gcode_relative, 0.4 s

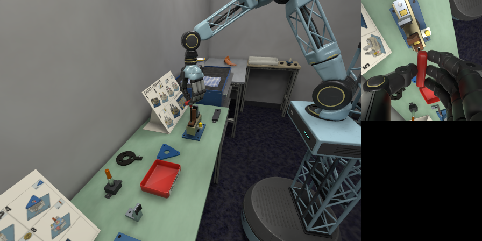R 702 29 1114, -2 9 -100, -85 53 7, 12, tips 0 -19 175, 30 17 177, 0 16 178, -30 16 178. Camera 573 858 1511, 19 -82 -53, -98 -20 -4

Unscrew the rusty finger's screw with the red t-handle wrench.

G91 G1 X0.9 Y-0.6 Z-0.4 A-0.2 B-0.1 C36.2 S0.0
